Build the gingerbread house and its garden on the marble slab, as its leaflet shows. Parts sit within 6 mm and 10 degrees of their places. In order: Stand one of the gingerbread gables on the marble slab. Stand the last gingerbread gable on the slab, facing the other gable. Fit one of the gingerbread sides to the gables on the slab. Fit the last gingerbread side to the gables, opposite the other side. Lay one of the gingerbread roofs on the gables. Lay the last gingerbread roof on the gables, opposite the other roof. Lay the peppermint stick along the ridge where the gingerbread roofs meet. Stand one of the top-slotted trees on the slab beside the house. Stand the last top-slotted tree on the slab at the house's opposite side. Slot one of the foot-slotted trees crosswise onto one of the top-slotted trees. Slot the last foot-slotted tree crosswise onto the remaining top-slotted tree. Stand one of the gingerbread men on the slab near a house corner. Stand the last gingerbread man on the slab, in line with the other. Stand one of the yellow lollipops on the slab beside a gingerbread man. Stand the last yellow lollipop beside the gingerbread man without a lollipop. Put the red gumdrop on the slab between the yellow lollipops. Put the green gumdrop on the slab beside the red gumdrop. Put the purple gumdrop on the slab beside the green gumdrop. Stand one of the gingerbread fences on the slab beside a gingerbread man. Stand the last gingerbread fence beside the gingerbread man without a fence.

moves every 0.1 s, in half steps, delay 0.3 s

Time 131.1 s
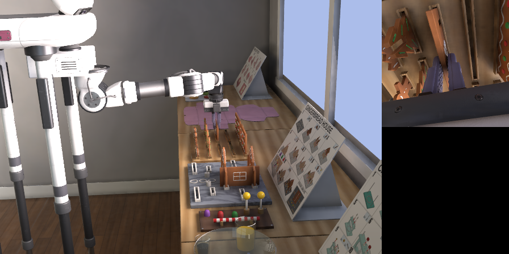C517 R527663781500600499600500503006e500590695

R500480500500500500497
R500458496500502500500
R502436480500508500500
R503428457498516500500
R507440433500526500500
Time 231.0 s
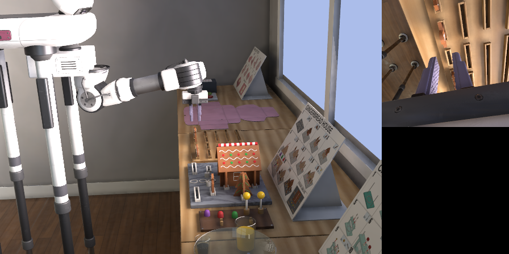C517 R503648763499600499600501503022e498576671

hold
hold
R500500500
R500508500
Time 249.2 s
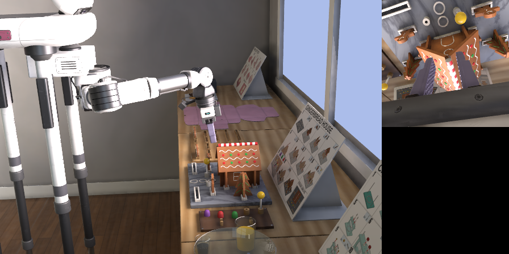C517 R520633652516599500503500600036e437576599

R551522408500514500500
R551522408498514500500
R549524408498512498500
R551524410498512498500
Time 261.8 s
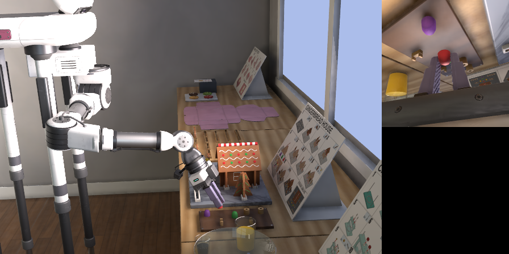C517 R521663593549586485529500596017e403602594

R472480599500484502500
R472480599502486502500e496492500
R472480599502486500500
R472480599500484500500
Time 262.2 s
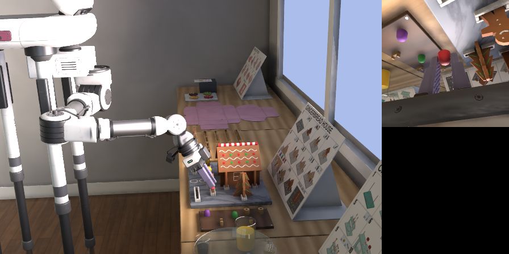C517 R515656612550586490519500598017e399597594

R474480599500484502500
R475482601500484502500
R480492599500484500500e534502496
R501522582502488500500
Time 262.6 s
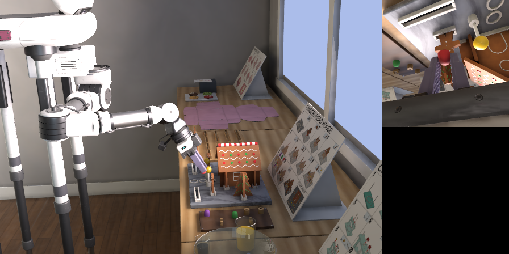C517 R509651633551586495508500600017e399595594

R524552560502492500500
R538570532500494500500
R542572514
R534558502
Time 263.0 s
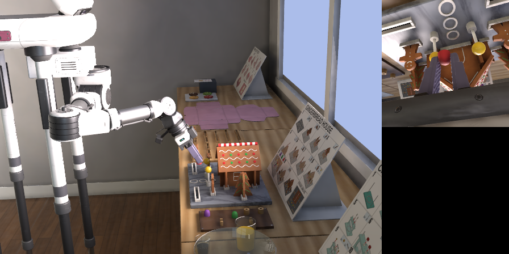C517 R507653652551586501499500600017e406595593

R524540499e519534504
R512520499e508520503
hold
hold
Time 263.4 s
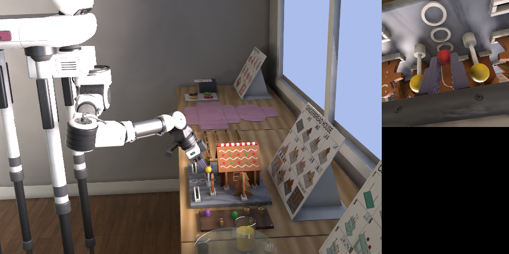C517 R515666655551586502497500600017e418603594

hold
hold
hold
R500498500
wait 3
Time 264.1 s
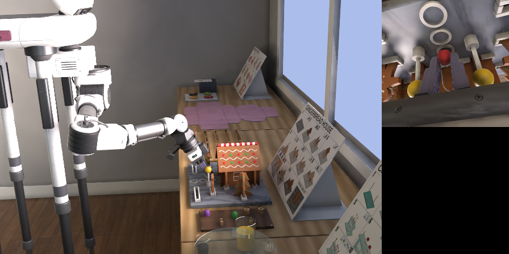C517 R516668655551586502497500600017e419606594

R506504501
R512508503502500500500
R510510503
R504508502
R500506500
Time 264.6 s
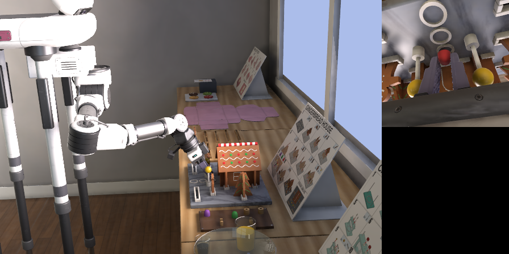C517 R516668656551586502497500600017e419606594

R500506500
R500506500
hold
R500500500
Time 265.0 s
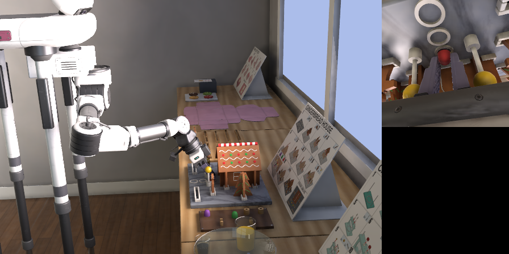C517 R518670656551586503497499600017e420607595

hold
R500500500500500500510
R500500500500500500504
hold
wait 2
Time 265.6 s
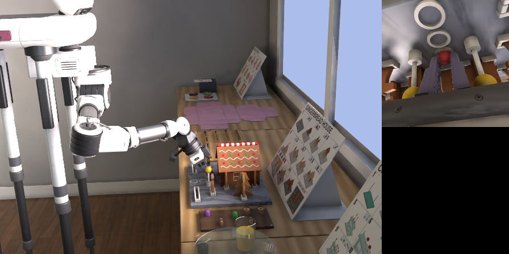C517 R518670656551586503497499600017e421608595

hold
R498496500
R490482499
R478464498
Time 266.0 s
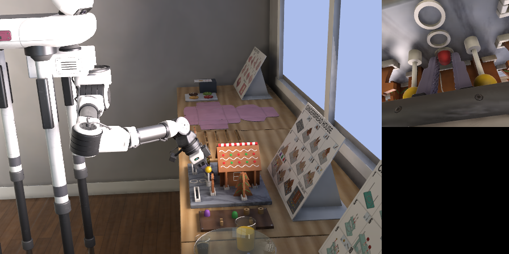C517 R518670656551586503497499600021e421608595

R464440500e465464494
R453422495e455452497
R459420478500504502500e449448497
R473430457500506504511
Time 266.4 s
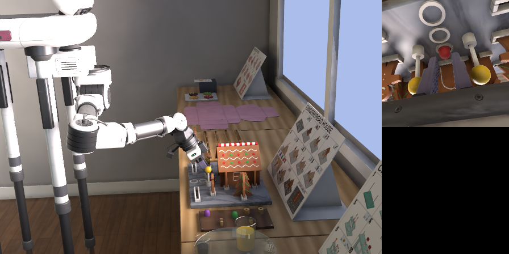C517 R514665656551586502497499600021e418605594

R502460427501510508500
R528494406501514510500
R543508399501514510500
R543508399501514510500e512500499
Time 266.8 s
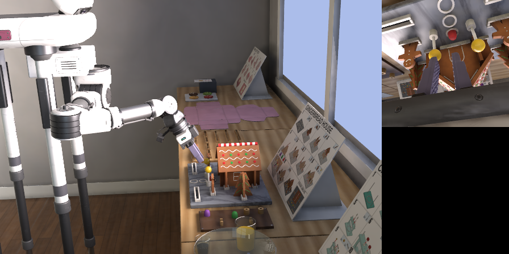C517 R507649649550587501500499600022e407594593

R541508399501516510500e518504498
R541508397501516510500
R543508397501516510500
R541510399501514508500
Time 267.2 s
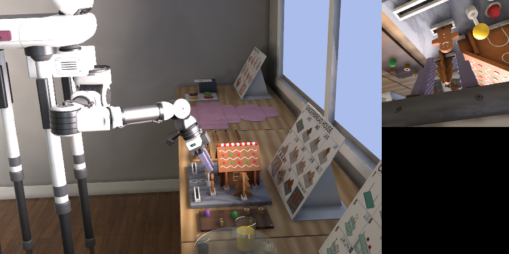C517 R516650627542591497511498599032e407591593

R541510399501514508500
R540514401499516508500
R535532414499514508500
R529552433499510506500
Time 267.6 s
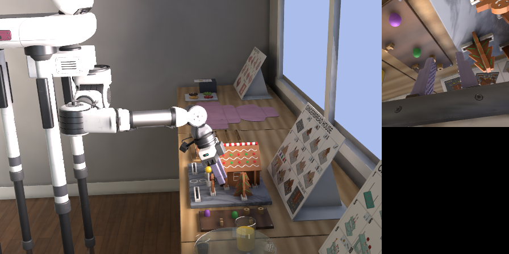C517 R525653605535594494522498598032e414591593

R516556460
R506544485500502500500
R502524496
hold
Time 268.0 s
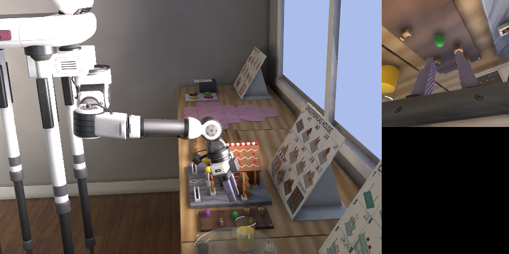C517 R532661588529595491531500595032e424594594

R500502502
hold
hold
hold
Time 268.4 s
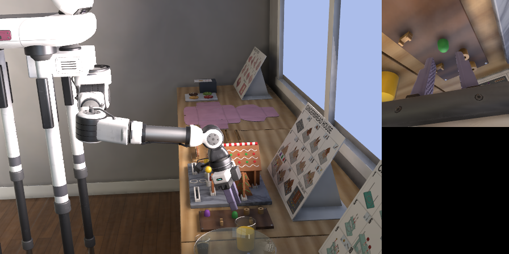C517 R532665587529595491531499595032e426597595

R498514498
R496528498
R498534498
R500530500498500500495
R500518500
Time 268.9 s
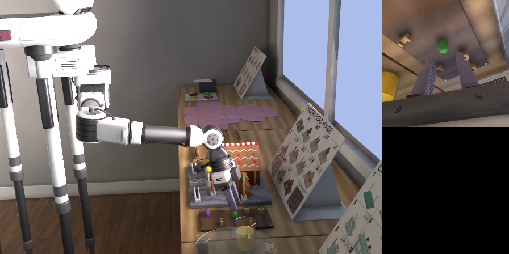C517 R532667587529595491531500595032e425598595

R500508500
hold
R500500500500500500495
hold
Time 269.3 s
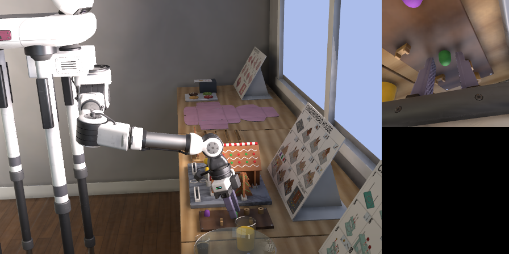C517 R532672587529595490531500595032e426600595

R500500500500500500495
R500500500
R500500500500500500495
hold
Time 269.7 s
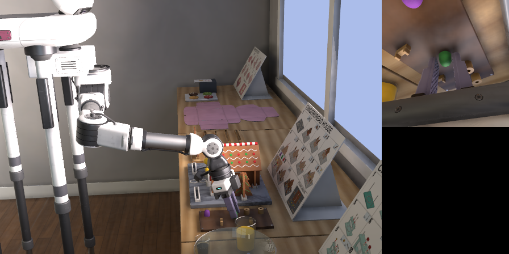C517 R532673587529595490531500595022e426601595

R500500500500500500495
hold
R500496500
R500480500e500500500
R498460504e496486498
R490442519500498500500
R482434540500494502500
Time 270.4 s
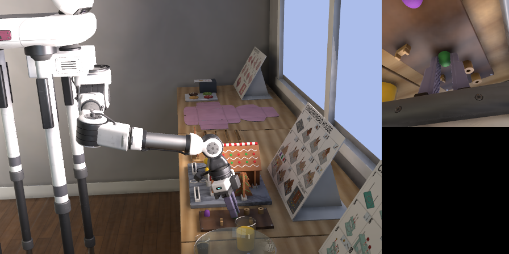C517 R532672587529595490531500595017e426600595

R473440565500490502500
R465456584502488500500
R460464593502486500500
R460468597502486500500
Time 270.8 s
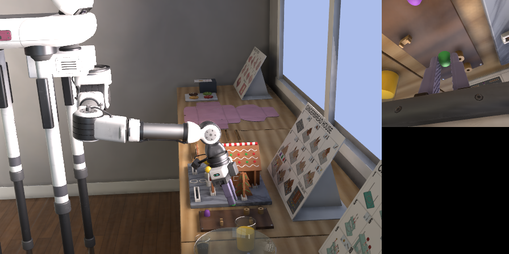C517 R530661591529595491529501596017e423595594

R458472597500486500500e478484500
R458476597500486502500e484490500
R458484599502484502500e492492501
R459492601502484500500
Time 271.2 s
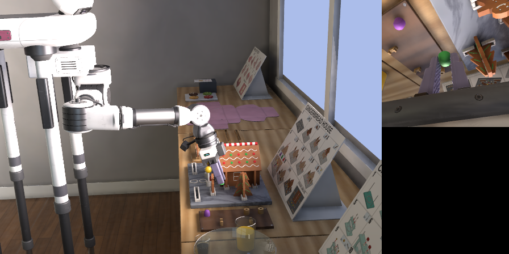C517 R522652611530595494520500598017e416589594

R458502599502484500500
R458510599502486500500
R462524597500486500500
R471538588500486500500
